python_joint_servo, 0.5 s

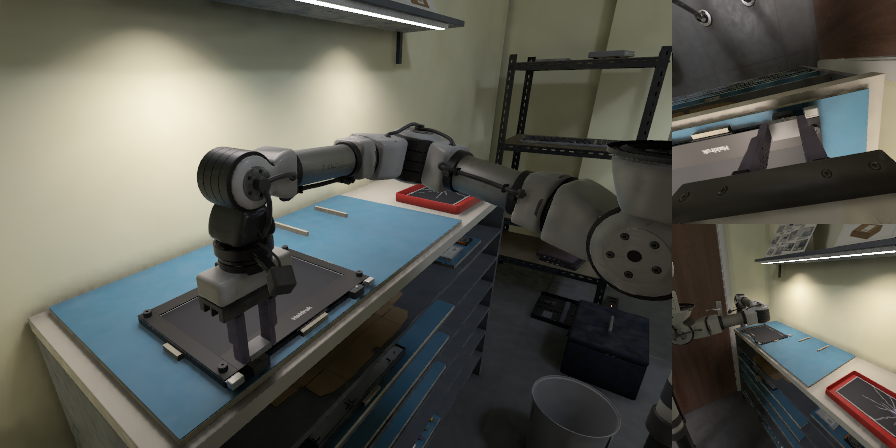R joints 26 98 -83 109 -81 94 -90, 651 230 54, 1 0 -100, 12 99 0, 35. Torso joints 577. Base. Camera 345 513 376, 49 -79 -36, -85 -52 -2
arm.servo_j([0.448, 1.703, -1.457, 1.899, -1.416, 1.633, -1.563])
arm.gripper.move(0.035)
torso.move(0.577)
base.move(0.000, 0.000, 0.000)

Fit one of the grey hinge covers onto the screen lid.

arm.servo_j([0.448, 1.686, -1.480, 1.902, -1.438, 1.617, -1.563])
arm.gripper.move(0.026)
